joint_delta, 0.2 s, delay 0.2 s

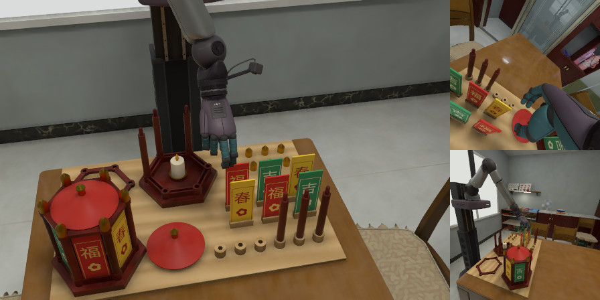R joints 17 63 28 97 49 -23 -65, 620 45 1029, 0 0 -100, 100 0 0, 41, tips 15 19 125, 24 75 125, 7 75 125, -10 40 66, -21 39 60. Torso joints 956. Base. Camera 1427 -115 1756, -74 15 -65, 19 98 0

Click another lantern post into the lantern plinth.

R342574444290792527295499t500500500i500500500m500500500r500501499l500500500 T501
